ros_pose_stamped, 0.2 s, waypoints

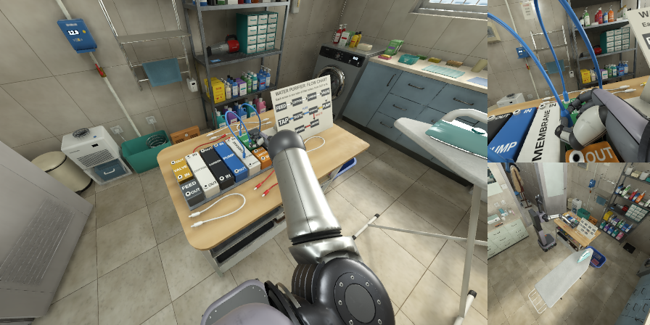R 635 -343 856, 42 78 -46, 90 -42 11, 2, tips 16 28 90, 16 48 92, 6 38 52, -8 37 47. Base. Head -28 48. Camera 119 -37 1375, 59 -32 -74, -47 -88 0
pose: {position: {x: 0.6354, y: -0.3432, z: 0.8557}, orientation: {x: -0.707, y: -0.482, z: -0.461, w: 0.237}}
gripper: {position: 0.0024}
thumb: {thumb_x: 0.0165, thumb_y: 0.0277, thumb_z: 0.0904}
index: {index_x: 0.0157, index_y: 0.0477, index_z: 0.0922}
middle: {middle_x: 0.0057, middle_y: 0.0376, middle_z: 0.0524}
ring: {ring_x: -0.0083, ring_y: 0.0368, ring_z: 0.0466}
base: {forward: 0.0000, left: 0.0000, turn_left: 0.000}
head: {pan: -0.494, tilt: 0.836}

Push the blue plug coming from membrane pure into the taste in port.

pose: {position: {x: 0.6330, y: -0.3476, z: 0.8458}, orientation: {x: -0.702, y: -0.489, z: -0.467, w: 0.220}}
gripper: {position: 0.0000}
thumb: {thumb_x: 0.0182, thumb_y: 0.0519, thumb_z: 0.0738}
index: {index_x: 0.0213, index_y: 0.0247, index_z: 0.0708}
middle: {middle_x: 0.0057, middle_y: 0.0377, middle_z: 0.0528}
ring: {ring_x: -0.0083, ring_y: 0.0368, ring_z: 0.0465}
base: {forward: 0.0000, left: -0.0001, turn_left: 0.000}
head: {pan: -0.492, tilt: 0.836}
